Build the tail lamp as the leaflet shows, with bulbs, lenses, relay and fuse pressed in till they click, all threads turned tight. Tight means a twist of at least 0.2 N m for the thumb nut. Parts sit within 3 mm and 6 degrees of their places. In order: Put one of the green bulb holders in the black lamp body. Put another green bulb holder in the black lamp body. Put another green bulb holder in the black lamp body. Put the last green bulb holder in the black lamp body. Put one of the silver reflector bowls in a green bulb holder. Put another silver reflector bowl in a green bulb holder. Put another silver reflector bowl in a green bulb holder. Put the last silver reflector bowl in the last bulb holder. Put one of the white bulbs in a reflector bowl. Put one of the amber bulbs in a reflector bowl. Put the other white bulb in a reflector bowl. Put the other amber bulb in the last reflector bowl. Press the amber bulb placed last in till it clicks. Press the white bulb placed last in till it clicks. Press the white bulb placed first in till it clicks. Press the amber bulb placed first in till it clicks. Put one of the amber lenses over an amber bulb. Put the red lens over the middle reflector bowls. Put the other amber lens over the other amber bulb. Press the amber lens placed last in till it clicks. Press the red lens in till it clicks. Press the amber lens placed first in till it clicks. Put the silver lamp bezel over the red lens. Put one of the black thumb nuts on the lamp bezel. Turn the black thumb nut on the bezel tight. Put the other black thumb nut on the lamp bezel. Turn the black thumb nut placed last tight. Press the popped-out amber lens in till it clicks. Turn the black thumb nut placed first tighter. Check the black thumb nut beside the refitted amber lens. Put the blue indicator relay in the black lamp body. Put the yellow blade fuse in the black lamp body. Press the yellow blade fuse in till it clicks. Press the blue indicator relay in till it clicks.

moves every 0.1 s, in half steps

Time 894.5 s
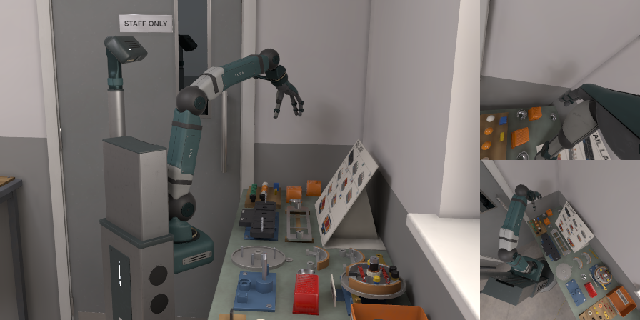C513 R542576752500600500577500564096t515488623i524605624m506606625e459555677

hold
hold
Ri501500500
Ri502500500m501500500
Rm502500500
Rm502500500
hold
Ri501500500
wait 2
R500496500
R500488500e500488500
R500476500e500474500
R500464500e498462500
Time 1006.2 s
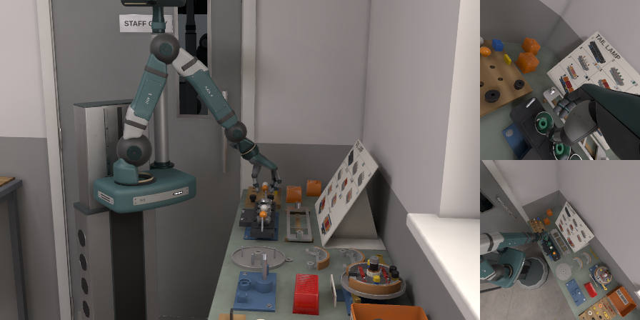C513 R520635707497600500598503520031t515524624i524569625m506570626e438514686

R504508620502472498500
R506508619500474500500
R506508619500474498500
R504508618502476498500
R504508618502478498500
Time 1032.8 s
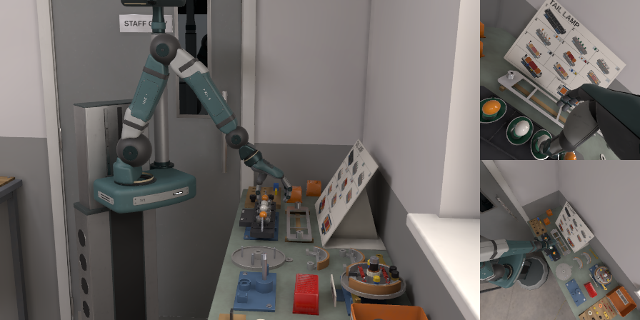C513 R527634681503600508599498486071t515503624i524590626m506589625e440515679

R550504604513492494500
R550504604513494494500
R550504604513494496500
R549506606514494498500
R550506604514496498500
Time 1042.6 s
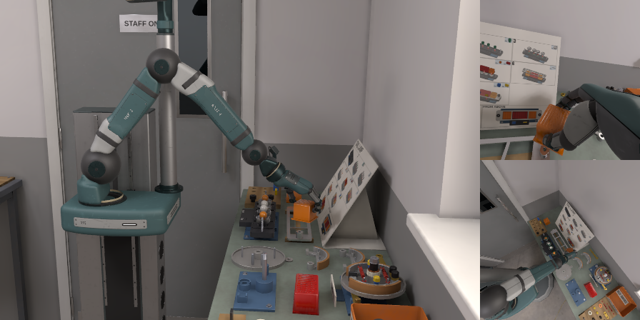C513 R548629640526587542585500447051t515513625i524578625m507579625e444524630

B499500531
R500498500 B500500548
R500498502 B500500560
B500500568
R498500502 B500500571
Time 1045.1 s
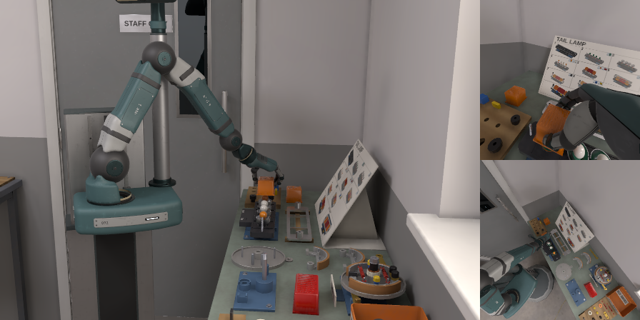C513 R521628705505586551600500491051t515513625i524578625m507579625e438520649

hold
hold
R500512500
R500526500
R500542500
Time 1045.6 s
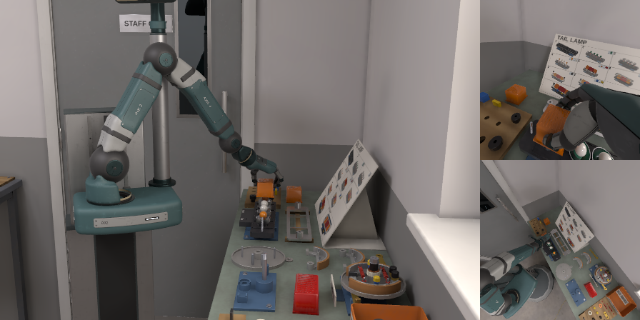C513 R521631705505586551600500491051t515513625i524578625m507579625e439521650

R500548500
R500544498
R500532498
R500516498
hold
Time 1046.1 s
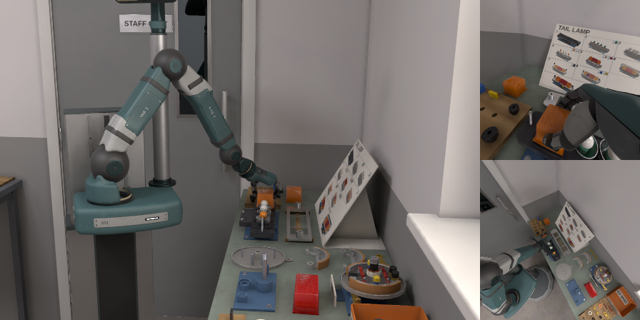C513 R521640705505586551600500491051t515513625i524578625m507579625e445525653

hold
hold
R498500500
R498502502498498500500
R500504502
R500504500
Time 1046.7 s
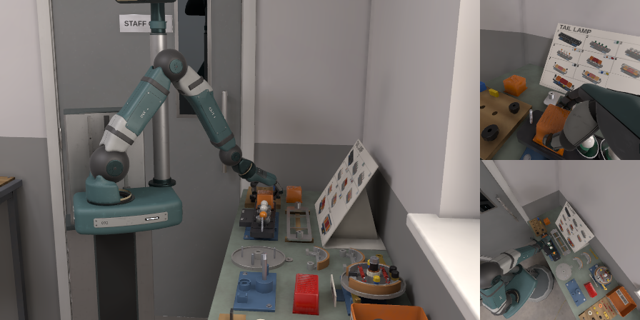C513 R521641706504586551600500492051t515513625i524578625m507579625e446525653

hold
R500500498
R500500500
R498500500
R498500500
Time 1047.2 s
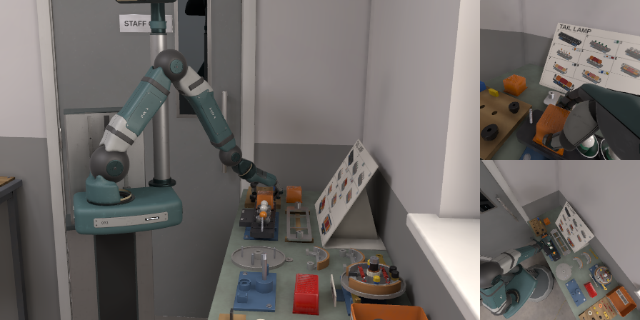C513 R521641705504586551600500492051t515513625i524578625m507579625e446525653

R500500500
R500502500i500490499m499490498
R500502500
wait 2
Rt500511499i500495499m500495499
Rt500499500i499500500m500499500
Rt500498500i500502500m500502500
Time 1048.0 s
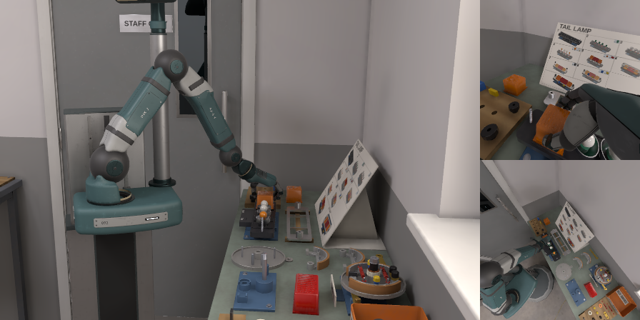C513 R521642705504586551600500492053t515511625i524579625m506579625e446526654

Rt500496500i500504500m500504500
Rt500491500i500511500m500510500
Rm500509500
Rt500495500i500506500m500506500
Rt500499500
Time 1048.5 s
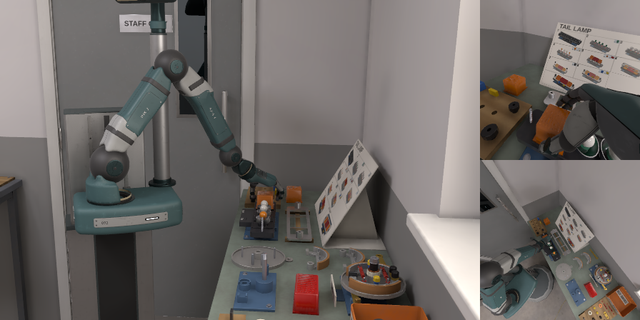C513 R521642705504586551600500492072t515503625i524590626m506589625e446526654

R500492500t500501500
R500476500
R503462492498500500500
R511456482494498499500
R525466462486496498500
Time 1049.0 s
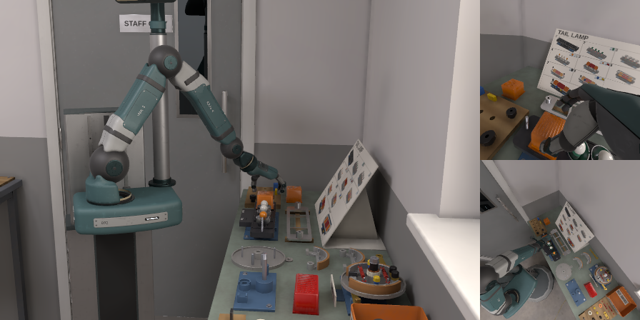C513 R523634703505588548600499493071t515504625i524590626m506589625e442522651

R541484438477492494500
R554498418471490493500
R558504408466488494500
R561504405466486496500
R561502403466486496500
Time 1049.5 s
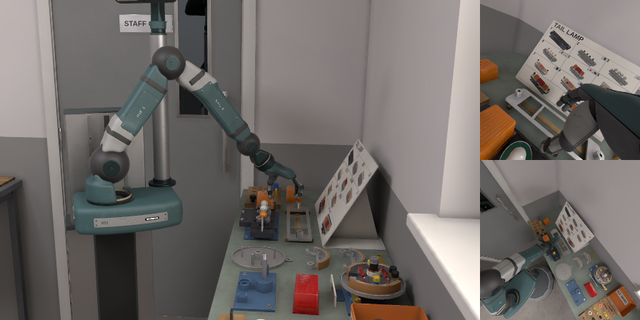C513 R537634681505597523600494504071t515504625i524590626m506589625e446523644

R560504407468486497500
R555506414472486499500
R542512432478488500500
R523518457486492500500
R512518478
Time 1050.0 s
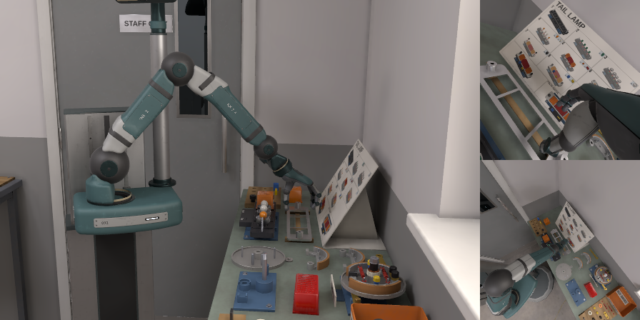C513 R547637663504600504599496516071t515504625i524590626m506589625e453527640

hold
R501502496
R498500498500500500500
hold
B500500496
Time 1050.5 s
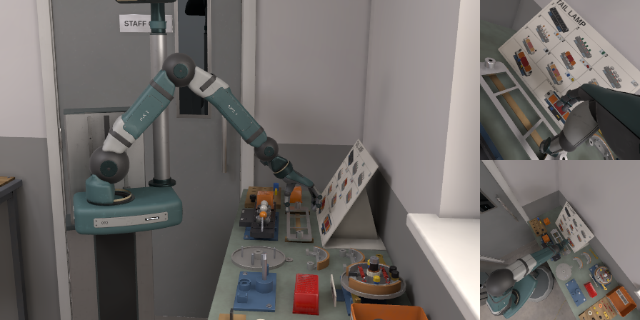C513 R548638663504600504599495516071t515504625i524590626m506589625e454527640

B500500485
B500500468
R500500498 B500500451
R501500496 B500500438
B500500431
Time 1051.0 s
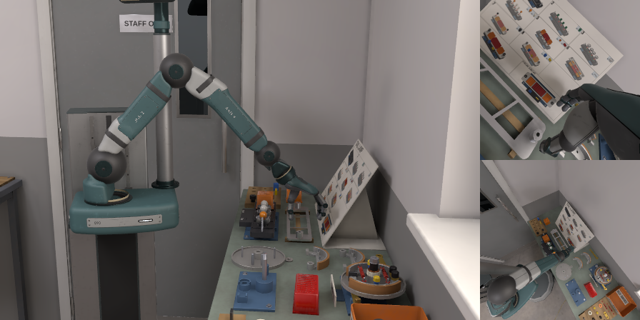C513 R549638639505600503600495500071t515504625i524590626m506589625e453527632

B500500428
B500500432
B500500438
B500500450
B500500465
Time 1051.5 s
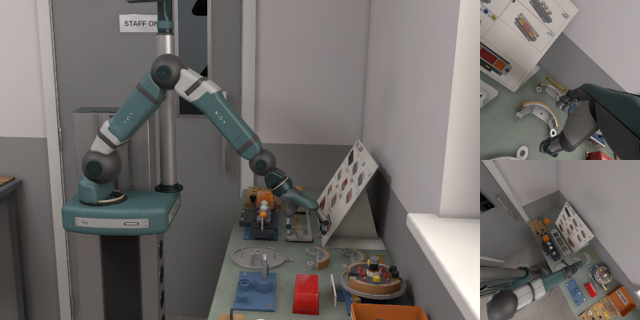C513 R544638606505600502597495478071t515504625i524590626m506589625e449527620

B500500483
R500498502 B506500496
B518500501
R500500498 B534500501
B548500500
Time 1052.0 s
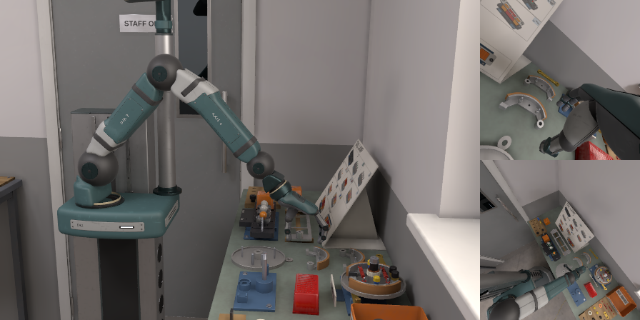C513 R543638595505600502597495477071t515504625i524590626m506589625e447527612

B556500500
B557500500
B552500500
B543500500
B530500500
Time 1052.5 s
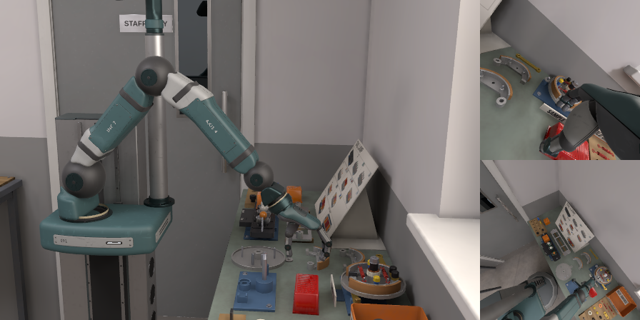C513 R541638568505600502597495477071t515504625i524590626m506589625e445527585

hold
hold
hold
hold
hold
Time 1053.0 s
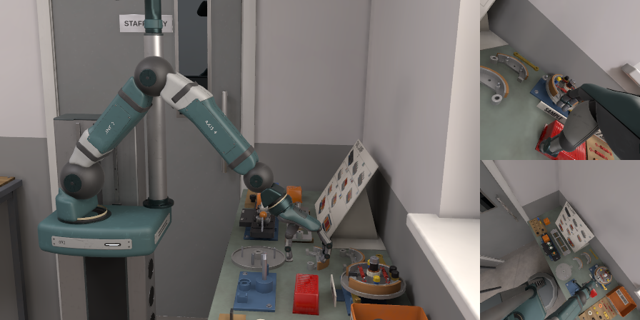C513 R540638567505600502597495477071t515504625i524590626m506589625e445527581

hold
hold
hold
hold
R499490494498498502500
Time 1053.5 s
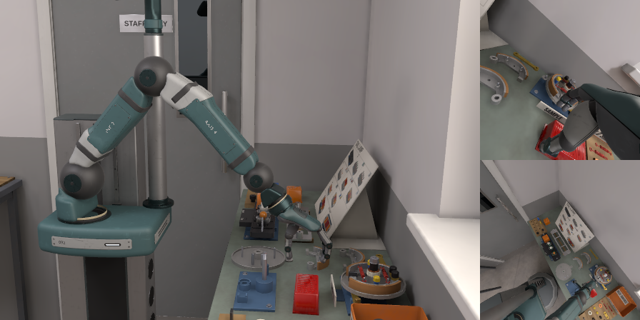C513 R540638567505600502597496477071t515504625i524590626m506589625e445527581

R499484484496498501500
R496490461491494505500
R496504440487492508500
R497516435484490510500
R496522439485490508500
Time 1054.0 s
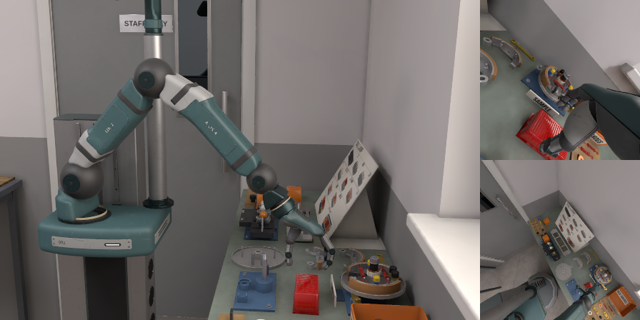C513 R540638554499600492599499484071t515504625i524590626m506589625e445528578

R495524457489492504500
R496522475
R498514489498500502500
hold
hold
R498500500500500500500
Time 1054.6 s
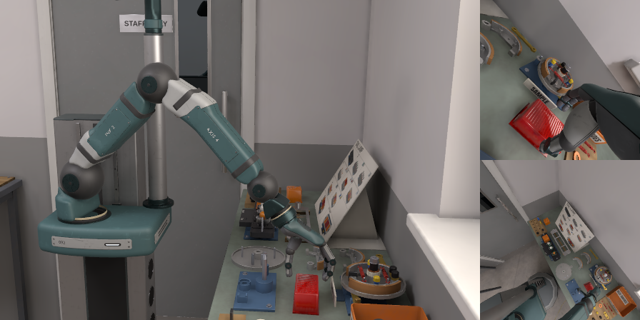C513 R539642549498599488599500486071t515504625i524590626m506589625e448531575

hold
R500508500
R500518500
R500530500
R500536500
R500532500
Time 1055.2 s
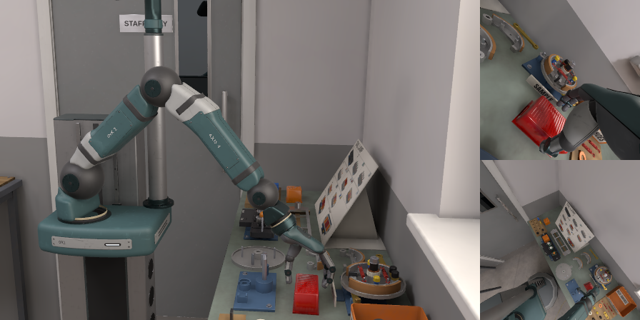C513 R539648549498599488599500486071t515504625i524590626m506589625e450533574

R500522500
R500510500
hold
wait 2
Rt500504500i500496500m500495500
hold
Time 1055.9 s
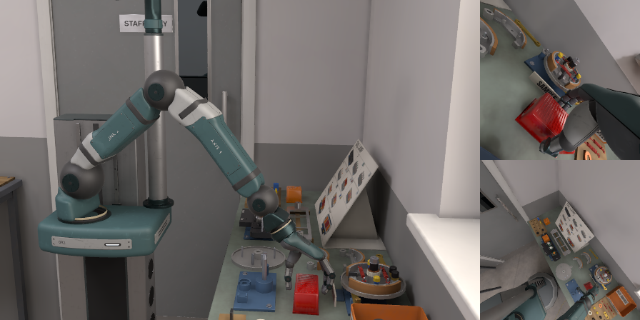C513 R539651549498599488599500486070t515504625i524589626m506589625e452535574

Ri500496500m500495500
Rt500504500i500496500m500495500
Ri500496500m500495500
Rt500504500i500496500m500495500
Rt500504500i500495500m500495500
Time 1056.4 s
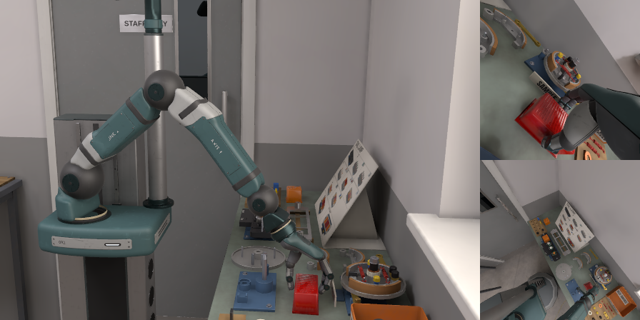C513 R539651549498599488599500486057t515510625i524583626m506580626e452535574

Rt500504500i500495500m500495500
Rt500499500i500495500m500500499
Ri500498500m500501500
Rt500508499i499497499m500496499
Rt501517498i499494499m500492498
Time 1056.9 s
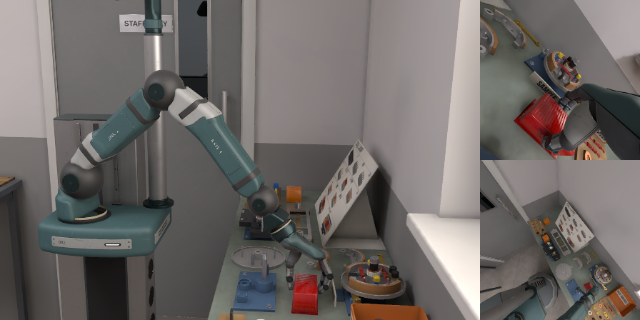C513 R539651549498599488599500486053t515511624i524578625m506578625e452535574

Rt501522497i499491499m500489498
hold
R500492500t501521497i499489499m500488498
R498480500
R491462494500502500500
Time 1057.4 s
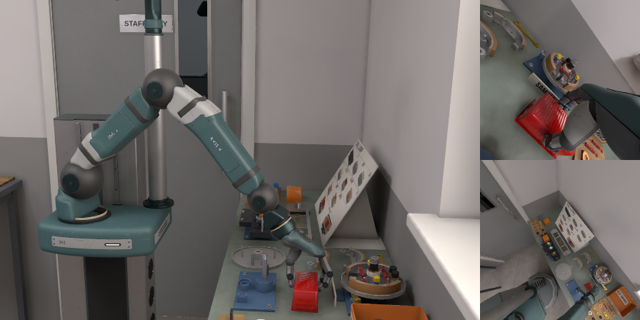C513 R539648549498599488599500486051t516512624i524578626m506577626e451534574

R477446482500504500500
R457440468500508500500
R437448455500512500500
R421456448500516500500
R413460451500516500500
